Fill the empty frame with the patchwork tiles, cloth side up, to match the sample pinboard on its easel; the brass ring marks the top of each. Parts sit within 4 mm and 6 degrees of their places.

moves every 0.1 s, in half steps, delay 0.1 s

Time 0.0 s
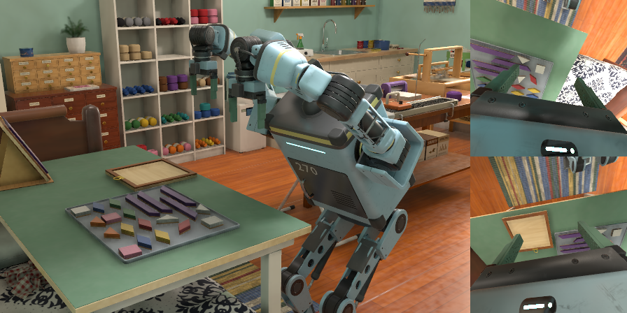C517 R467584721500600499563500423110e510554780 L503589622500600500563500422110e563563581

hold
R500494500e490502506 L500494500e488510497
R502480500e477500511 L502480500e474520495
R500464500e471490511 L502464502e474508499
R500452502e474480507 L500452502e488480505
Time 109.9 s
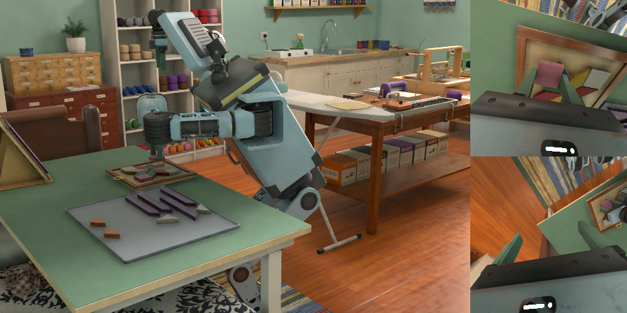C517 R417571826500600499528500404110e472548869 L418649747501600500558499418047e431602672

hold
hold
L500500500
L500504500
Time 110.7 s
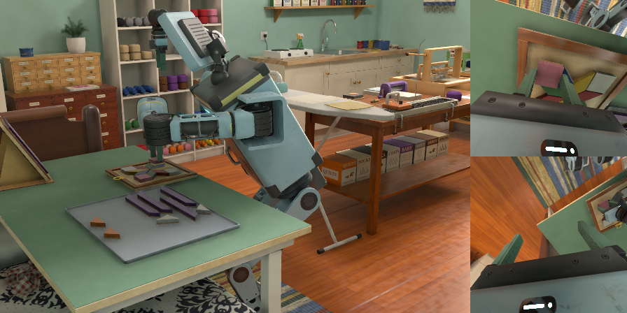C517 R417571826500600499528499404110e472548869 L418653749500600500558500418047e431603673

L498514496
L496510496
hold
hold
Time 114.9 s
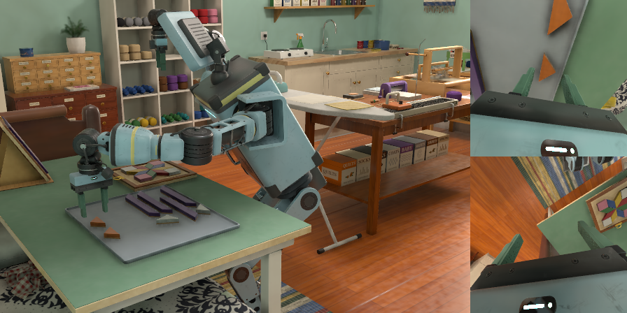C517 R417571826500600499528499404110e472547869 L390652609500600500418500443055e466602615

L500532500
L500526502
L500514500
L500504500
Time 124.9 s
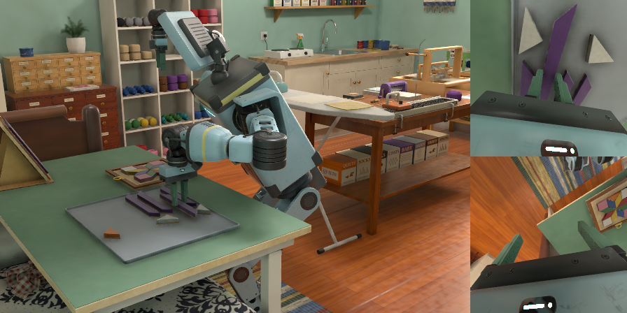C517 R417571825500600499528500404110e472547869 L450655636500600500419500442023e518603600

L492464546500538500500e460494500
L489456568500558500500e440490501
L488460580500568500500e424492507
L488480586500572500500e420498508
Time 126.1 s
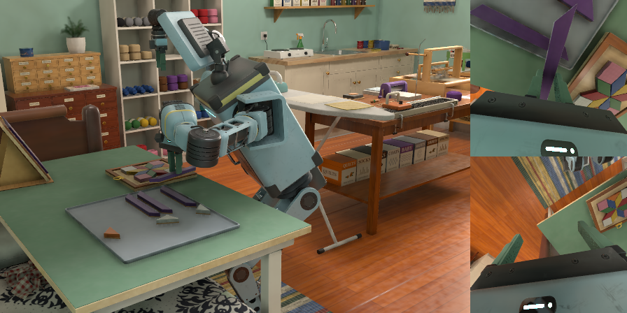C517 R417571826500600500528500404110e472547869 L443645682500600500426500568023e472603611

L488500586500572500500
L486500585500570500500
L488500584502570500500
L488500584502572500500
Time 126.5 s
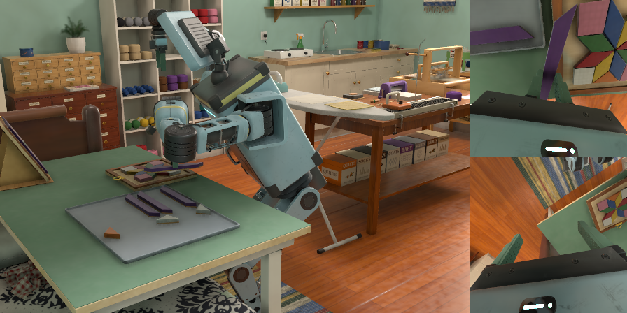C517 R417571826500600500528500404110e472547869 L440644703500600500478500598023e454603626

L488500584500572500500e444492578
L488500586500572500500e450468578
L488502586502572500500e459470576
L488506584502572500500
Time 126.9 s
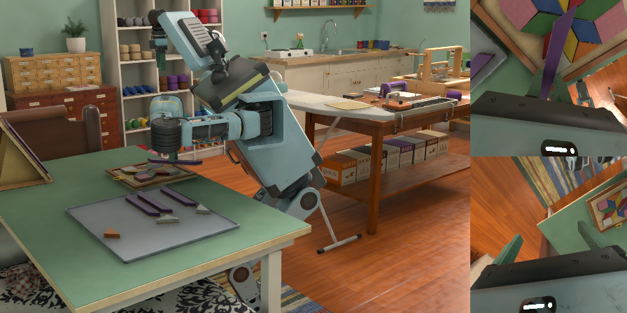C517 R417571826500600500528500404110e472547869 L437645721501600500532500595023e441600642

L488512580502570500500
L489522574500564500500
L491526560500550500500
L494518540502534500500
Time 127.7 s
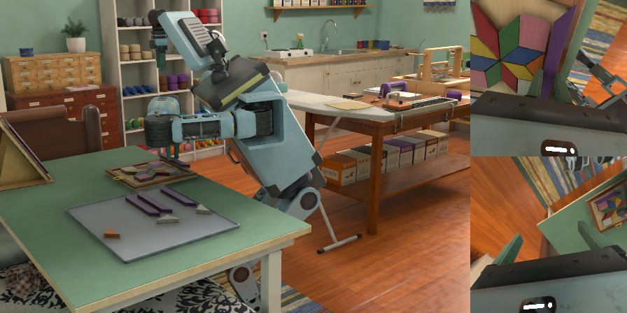C517 R417571826500600499528500404110e472547869 L434650742500600500581500558023e433602665

hold
L498506500
L498514500
L498516498500502500500
L500512498
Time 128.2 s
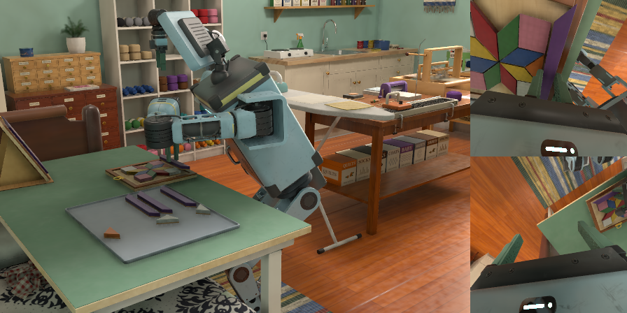C517 R417571826500600499528499404110e472547869 L434652742500600500581500558023e433603665

L500508498
L498504496498500498500
L498504496496500498500
L500506500496500498500
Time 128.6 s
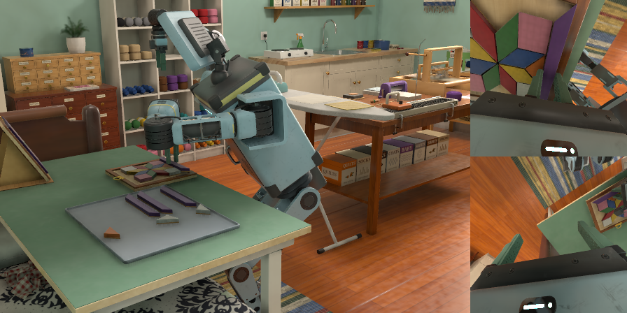C517 R417571826500600499528499404110e472547869 L434654741501600499582500558023e433604664

L500504502
L498502504
L498502502502500502500
L500504502504500502500
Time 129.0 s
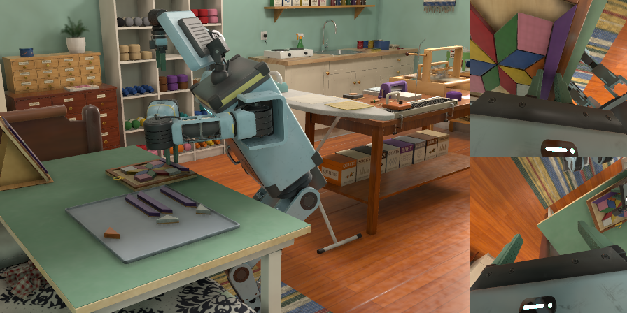C517 R417571826500600499528499404110e472547869 L434655742501600498582500558023e433605665

L500504500504498502500
hold
hold
hold
L500500500500502500523
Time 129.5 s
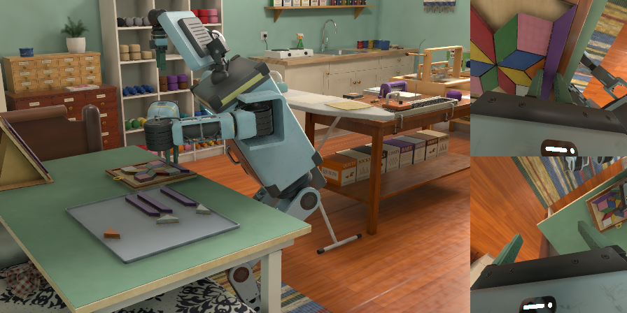C517 R417571825500600499528499404110e472547869 L434655741500600500581500558023e433605664

hold
L500500500500500500500
hold
hold
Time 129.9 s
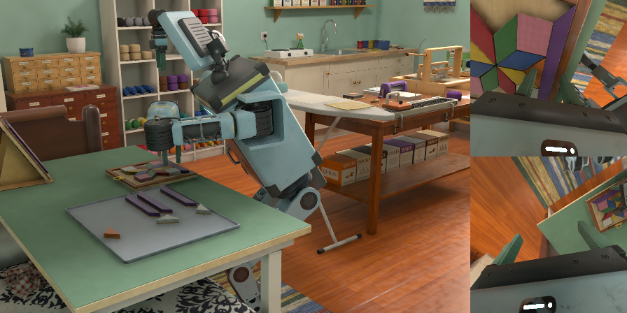C517 R417571826500600499528499404110e472547869 L434655742500600500581500558046e433605664

hold
L500490500
L500474500
L498466490500492500500
L495466472500480500500
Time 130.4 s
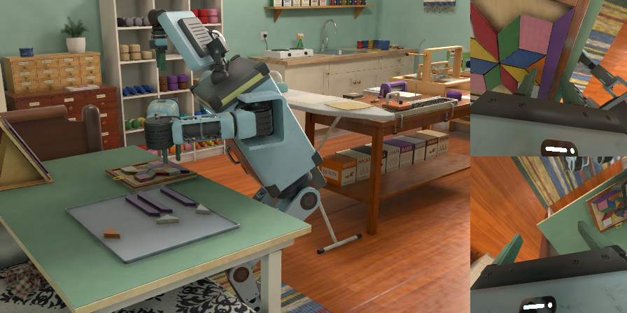C517 R417571826500600499528499404110e472547869 L434652741500600500581500559046e433604664

L492468446500464500500e515476445
L492472420500444500500
L492478404500432500500
L494490400500430498500
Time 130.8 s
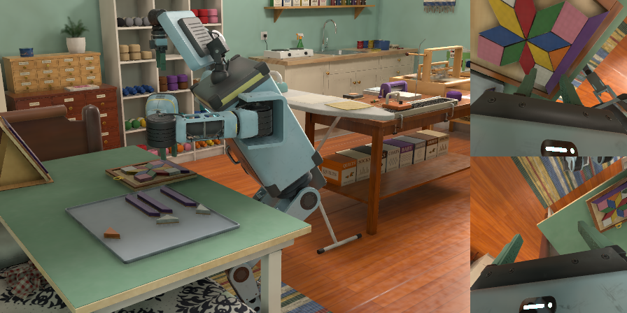C517 R417571826500600499528499404110e472547869 L432645728500600500558500582046e436600653

L498498402500430500500
L502502404500430500500
L506500404498430500500e560494419
L510500406498432498500e566492421
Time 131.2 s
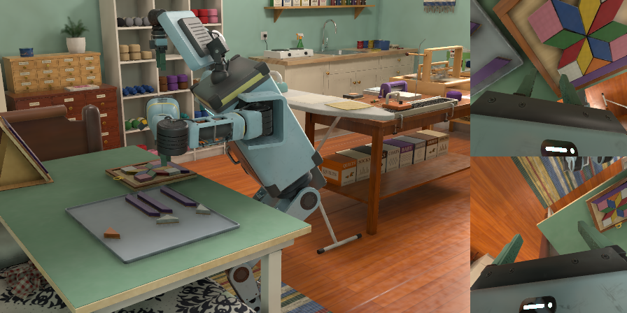C517 R417571826500600499528499404110e472547869 L432645707500600501509499600046e447600634

L514500409500432498500
L518500409500430500500
L522500409498430500500
L524500411498430500500
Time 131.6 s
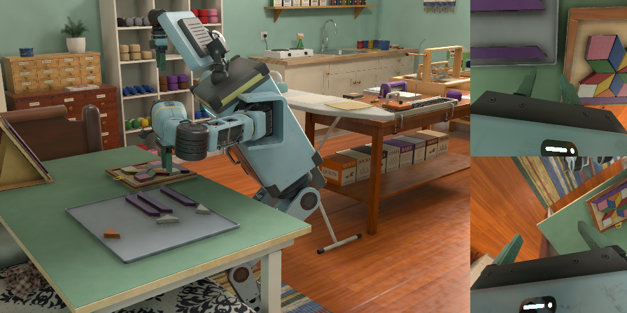C517 R417571825500600499528499404110e472547869 L436645687500600501458499591046e463600617

L528500413500430500500
L532500413500430500500
L536500414500432498500e602490461
L540500416500432498500
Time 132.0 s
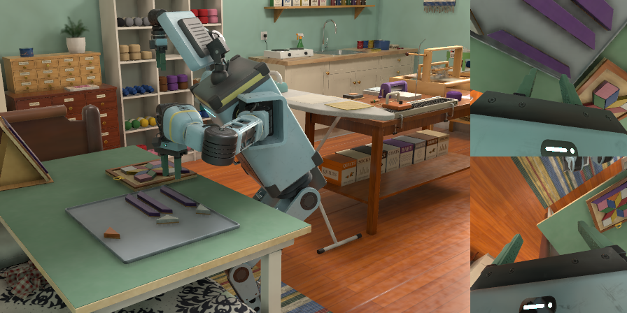C517 R417571825500600499528499404110e472547869 L442645668500600501418499557046e483600606

L544500416498430500500
L548500418498430500500
L552502418500430500500
L554510420500430500500
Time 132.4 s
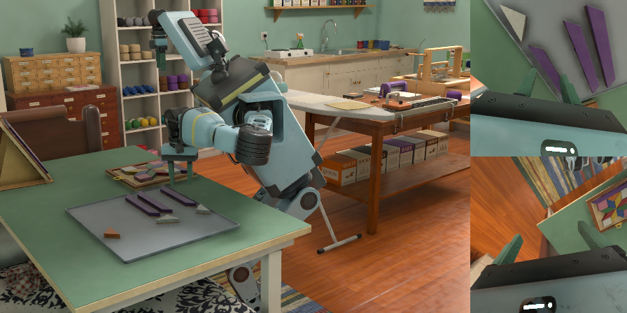C517 R417571826500600499528499404110e472547869 L452645650500600501400500508046e507599600

L555520424500434500500
L553530432500440498500
L544530446500452498500
L530522463498466500500
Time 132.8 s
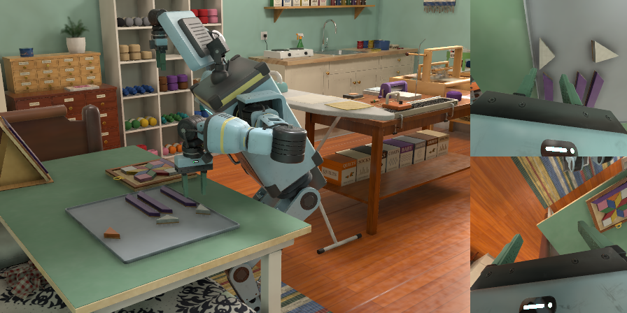C517 R417571826500600499528499404110e472547869 L463650634500600501408500461046e532599602

L517512479498482500500
L508504490500494500500
L502502498500498500500
hold
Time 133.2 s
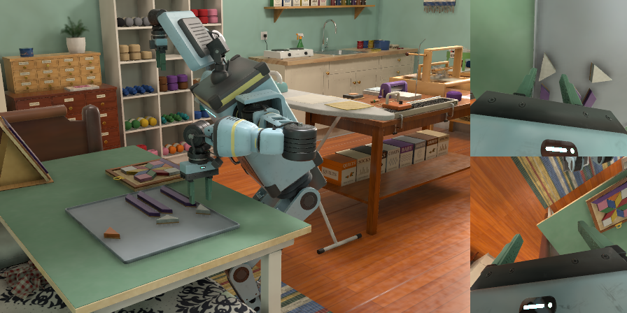C517 R417571826500600499528499404110e472547869 L467652630500600501413500450046e540598604

hold
L500514500
L500528500
L500532500
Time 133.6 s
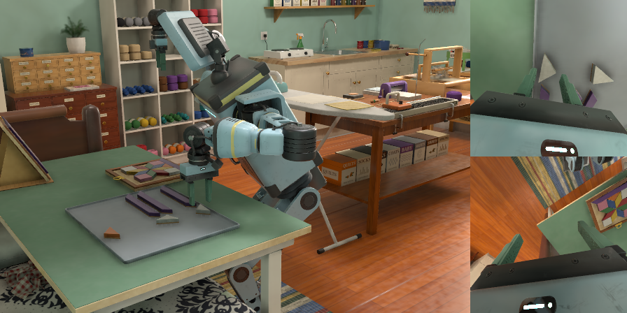C517 R417571826500600499528499404110e472547869 L467654630500600500413500450046e539598604

L500526500
L500514500
hold
hold
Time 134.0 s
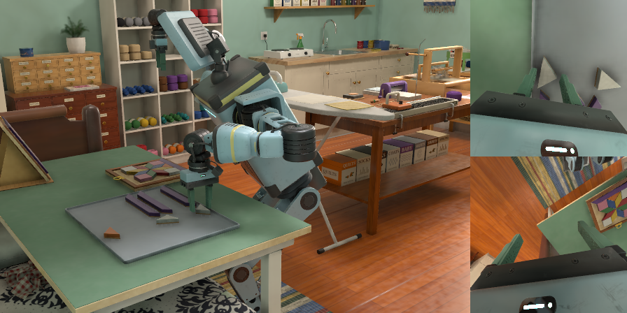C517 R417571826500600499528500404110e472547869 L467658630500600500413500450046e539598604

L500500500500500500483
hold
hold
hold
hold
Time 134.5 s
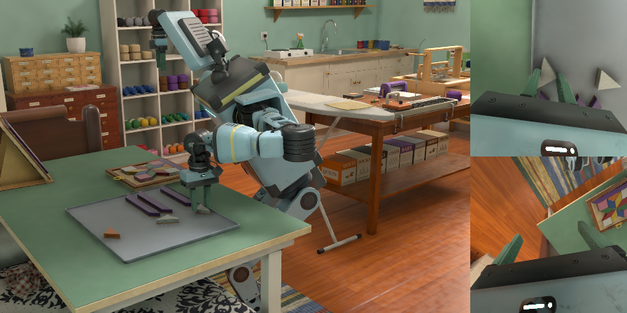C517 R417571826500600499528500404110e472547869 L467658630500600500413500450032e539598604

hold
L500498500500500500497
L500482500
L498466502500502500500
L491462516500510500500
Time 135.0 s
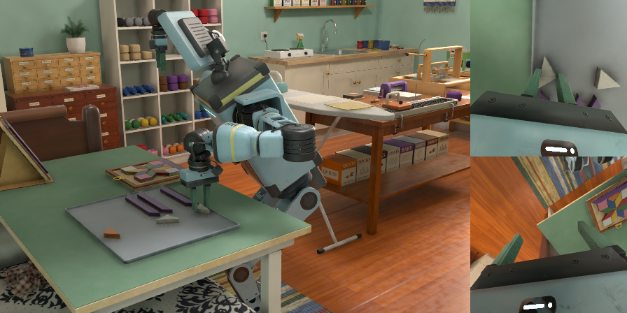C517 R417571825500600499528500404110e472547869 L467658630500600500413500450031e539598604

L480464537500518500500
L463460562500532500500
L450456582500544500500
L444470594500550498500e364502488
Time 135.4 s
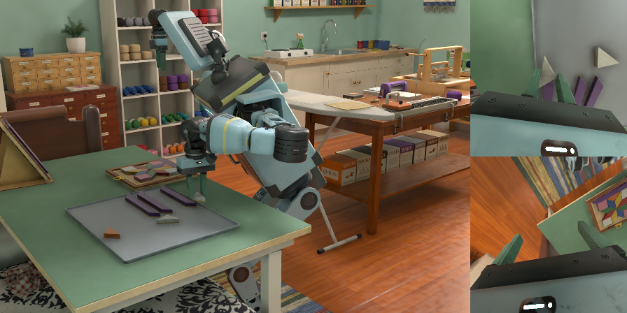C517 R417570825500600499528500404110e472547869 L464650636500600500409500459031e531599601

L440490597500552498500e356494500
L437500599500552500500e353498513
L437500599500552500500e357504526
L437498599502554500500e362500542
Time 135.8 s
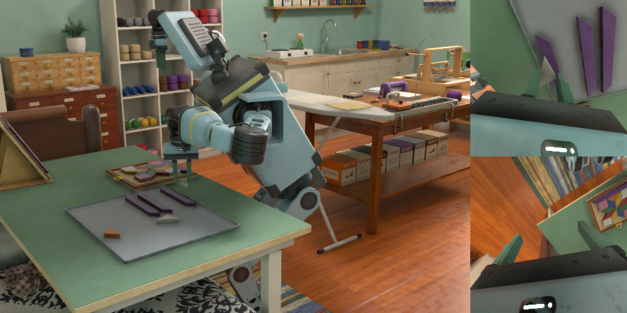C517 R416571825500600500528500404110e472548869 L450645658500600500400500500031e500599601

L439500601502554502500
L443502604500554502500
L445502604500552500500
L449500604502552500500
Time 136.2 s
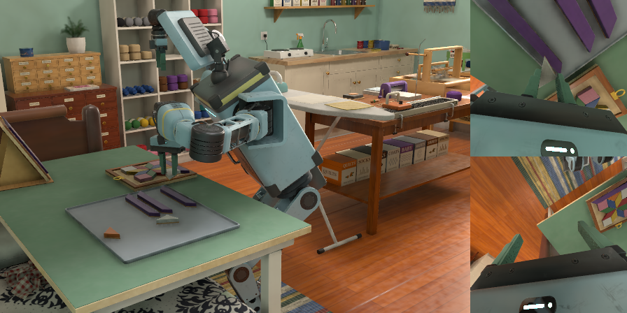C517 R417571825500600499528500404110e472547869 L437645680500600500408500540031e471599612

L455502604502552500500e408496584
L464516598500548500500e422500581
L472528587500540502500
L483526563502530502500
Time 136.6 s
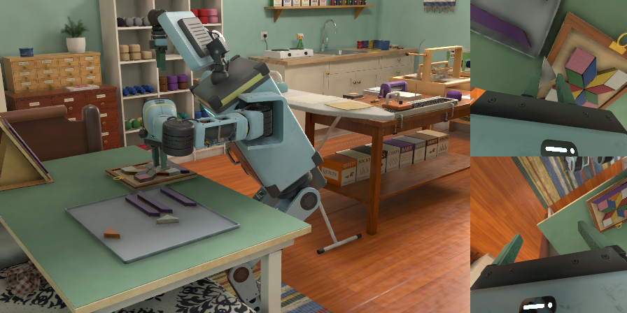C517 R417571826500600500528500404110e472547869 L427646702501600500430501571031e450599630

L490518540502518500500
L495510518502508500500
hold
L500500500
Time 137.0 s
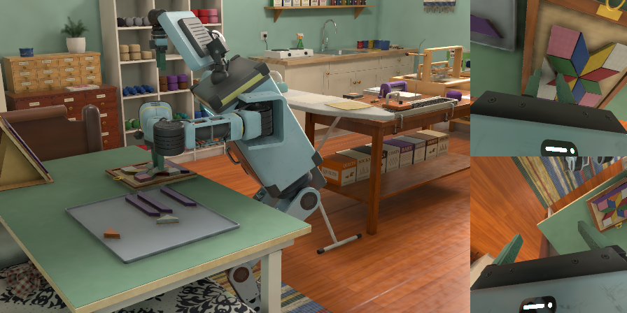C517 R417571826500600499528500404110e472547869 L424650712501600500442500581031e444602638

hold
L500500500
L502508500
L502514498
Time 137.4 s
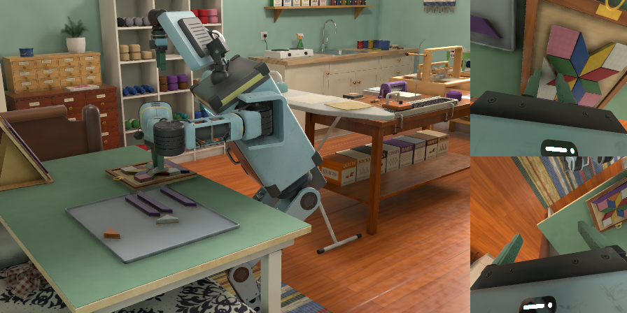C517 R417571826500600499528499404110e472547869 L424650712500600501442500581031e444602638

L502518498
L500518500
L498516504
L496512508
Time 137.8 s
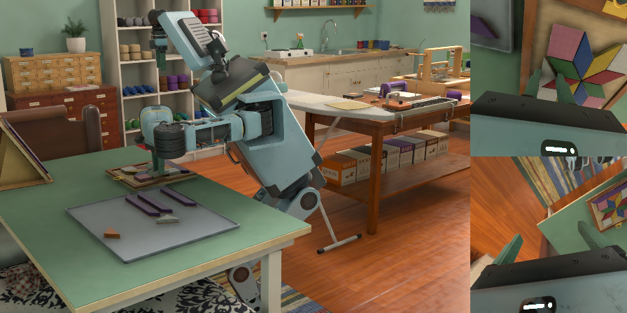C517 R417571825500600499528499404110e472547869 L424654712501600501442500581031e444604638

hold
hold
hold
L500500500500500500515
hold
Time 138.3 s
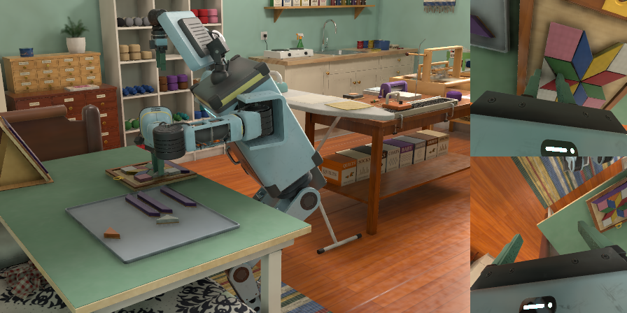C517 R417571826500600499528499404110e472547869 L424655713501600501442500581031e444605639

hold
hold
L500498500
L500484500
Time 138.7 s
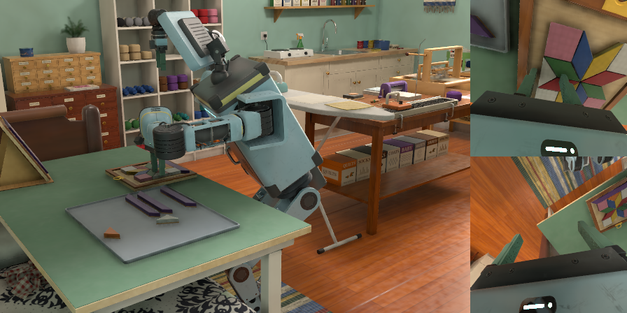C517 R417571826500600499528499404110e472547869 L424655713501600501442500581046e444605639

L500468496
L505464482500488500500
L508468462500470500500
L511470434500450500500e538476448
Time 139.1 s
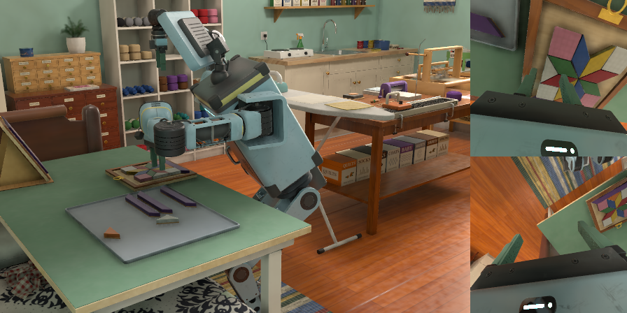C517 R417571826500600499528499404110e472547869 L424649711501600501436500577046e445602637

L516474413500434500500
L518484405500426500500
L518494405500426500500
L518500405498426500500
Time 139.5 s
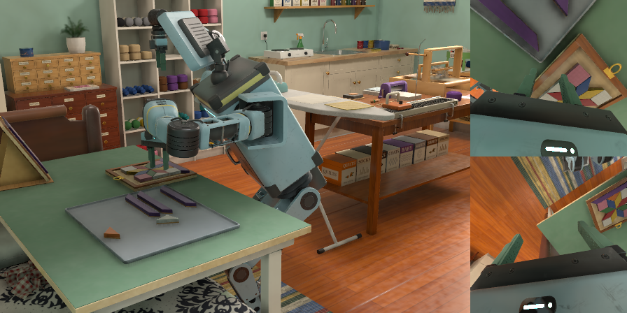C517 R417571825500600499528499404110e472547869 L428645692500600501407499538046e456599623

L518502403498426498500
L518500405500428498500
L518500405500428500500e588492452
L518500405500426500500
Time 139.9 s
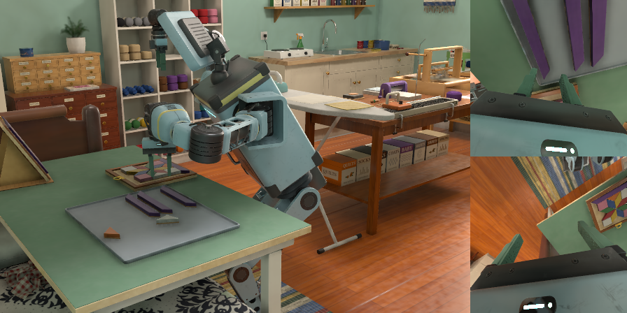C517 R417571826500600499528499404110e472547869 L432645672500600501401500484046e474600610

L516500405500426500500
L518500405498426500500
L518500405498426500500
L516500405500428500500
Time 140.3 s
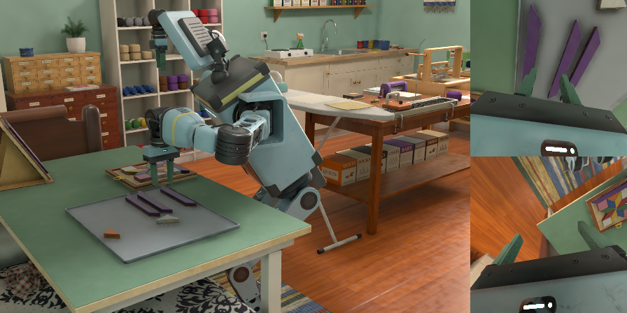C517 R417571825500600499528499404110e472547869 L436645651500600500425500434046e493599603

L516502405500428500500
L518508405500426500500
L518516407500426498500
L516526413500434500500
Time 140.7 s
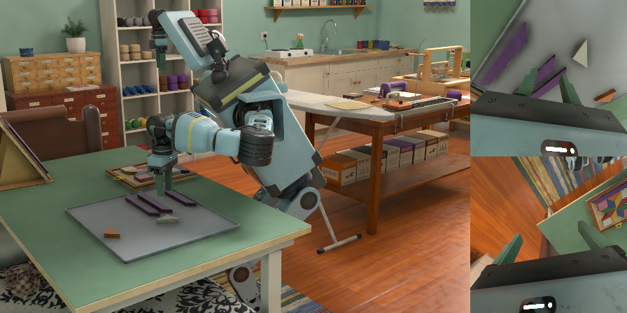C517 R417571826500600499528499404110e472547869 L440646630500600501471501404046e509599600

L513532423498442500500
L511526442498456500500
L506516464500472500500
L503506484500486500500
